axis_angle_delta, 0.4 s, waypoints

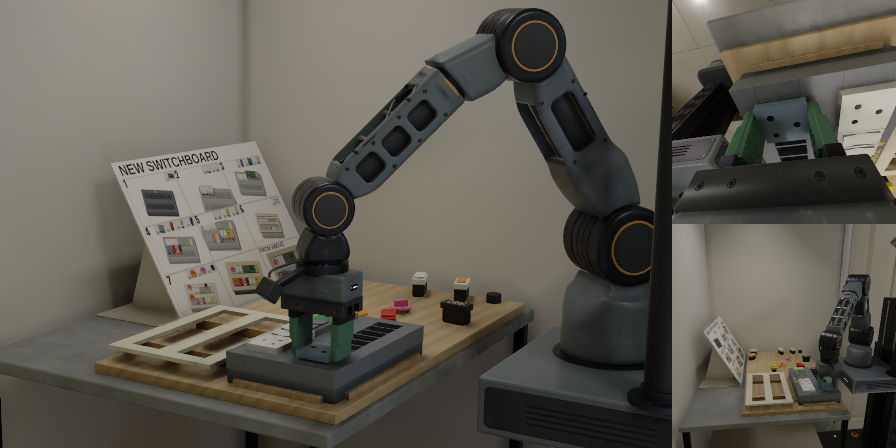R 355 311 77, 0 0 -100, 100 0 0, 49. Base. Camera -374 1537 504, 49 -85 -18, -86 -50 1

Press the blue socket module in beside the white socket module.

position: 0.0 0.0 -1.0; rotation: 0.57 0.11 0.81 0.1; gripper: 3.9
base: 0.0 0.0 0.0
